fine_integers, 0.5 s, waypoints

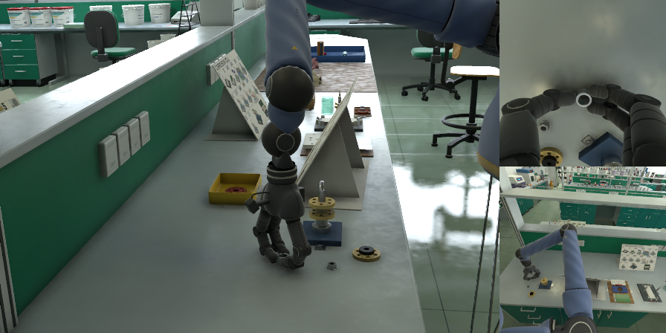R 694 98 4, -1 0 -100, 39 -92 -1, 17, tips 0 -22 158, 15 17 160, -15 18 160. Camera 898 1280 590, -11 -95 -30, -99 12 -3
69442,9752,426,-30718,-6303,68,1684,0,-2165,15818,1517,1743,15990,-1517,1794,15964

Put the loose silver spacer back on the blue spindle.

69429,9740,2688,-30719,-6298,72,120,0,-1727,15718,1517,1319,15901,-1517,1572,15880
